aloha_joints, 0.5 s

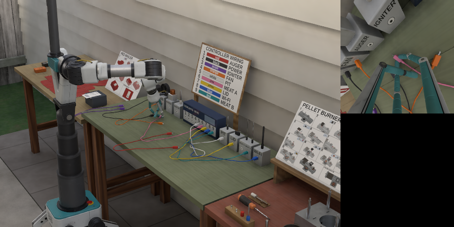R joints 95 32 -118 95 -109 46 49, 602 -47 17, 38 18 -91, -82 -38 -42, 38, tips 0 53 154, 9 5 201, -11 5 201. Torso joints 415. Base. Camera -837 -2693 1330, 45 80 -40, 87 -50 0
[1.664, 0.557, -2.060, 1.656, -1.903, 0.801, 0.859, 0.22, 0.000, 0.053, 0.154, 0.009, 0.005, 0.201, -0.011, 0.005, 0.201, 0.415, 0.000, 0.000, 0.000]

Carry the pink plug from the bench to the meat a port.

[1.737, 0.598, -2.035, 1.724, -1.847, 0.859, 0.840, 0.13, 0.000, 0.053, 0.154, -0.006, 0.004, 0.196, 0.005, 0.005, 0.196, 0.415, 0.000, 0.000, 0.000]
